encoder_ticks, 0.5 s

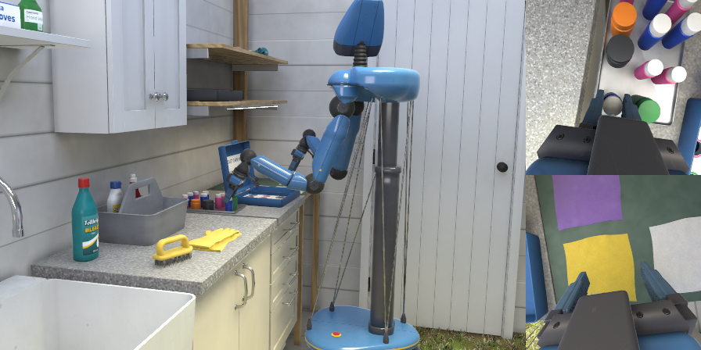R joints 43 10 119 18 -109 -33, 449 -465 112, 44 0 -90, 0 -100 0, 94. L joints 12 13 105 5 -93 -11, 583 299 60, 44 -1 -90, -1 -100 0, 35. Torso joints 696. Base. Camera -253 2765 538, 26 -96 -14, -96 -26 1
2533,2164,3406,2256,807,1668,94,2181,2194,3244,2109,994,1928,35,696,0,0,2048

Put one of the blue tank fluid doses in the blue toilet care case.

2533,2164,3405,2257,807,1668,94,2163,2237,3338,2103,860,1956,29,696,0,0,2048
